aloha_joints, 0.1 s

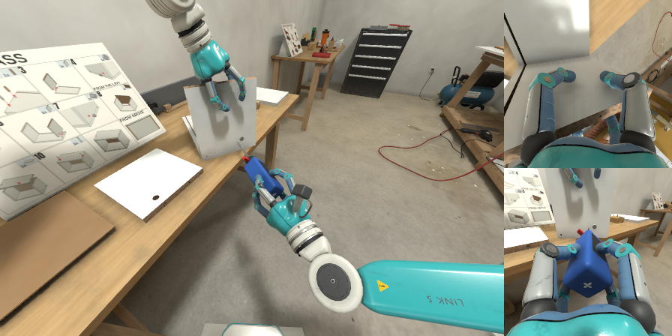R joints 27 22 -85 84 -79 -57 -105, 427 -19 41, 89 46 3, 35 -62 -70, 34, tips 0 -23 122, 24 0 122, 0 25 122, -24 0 122. L joints 94 31 -109 64 -55 39 21, 602 76 165, 21 -37 -91, 93 -22 30, 51, tips 0 32 123, 32 0 123, 0 -32 123, -32 0 123. Torso joints 523. Base. Head 2 42. Camera 160 3 323, 74 3 -67, 3 -100 0
[1.635, 0.535, -1.907, 1.122, -0.960, 0.676, 0.364, 0.40, 0.000, 0.032, 0.123, 0.032, 0.000, 0.123, 0.000, -0.032, 0.123, -0.032, 0.000, 0.123, 0.478, 0.387, -1.478, 1.463, -1.381, -0.992, -1.825, 0.27, 0.000, -0.023, 0.122, 0.024, 0.000, 0.122, 0.000, 0.025, 0.122, -0.024, 0.000, 0.122, 0.523, 0.000, 0.000, 0.000, 0.034, 0.733]

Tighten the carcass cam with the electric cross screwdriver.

[1.637, 0.536, -1.907, 1.124, -0.960, 0.676, 0.366, 0.40, 0.000, 0.032, 0.123, 0.032, 0.000, 0.123, 0.000, -0.033, 0.123, -0.032, 0.000, 0.123, 0.478, 0.386, -1.478, 1.463, -1.384, -0.994, -1.823, 0.16, 0.000, 0.013, 0.095, -0.023, 0.004, 0.076, 0.000, -0.025, 0.071, 0.024, 0.003, 0.073, 0.523, 0.000, 0.000, 0.000, 0.034, 0.733]
